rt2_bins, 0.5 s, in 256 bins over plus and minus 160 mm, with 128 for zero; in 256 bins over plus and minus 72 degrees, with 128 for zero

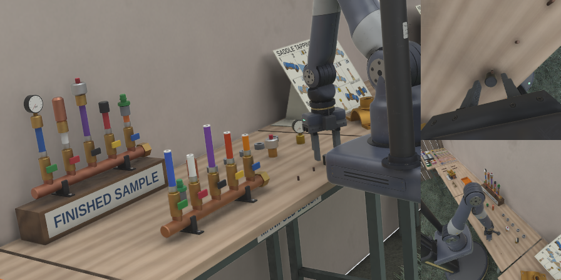R 334 -21 30, 0 -1 -100, -35 -94 1, 48. Base. Camera -971 1297 562, 79 -57 -24, -60 -79 -13

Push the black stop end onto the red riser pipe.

0 128 128 124 128 128 128 144 128 128 128
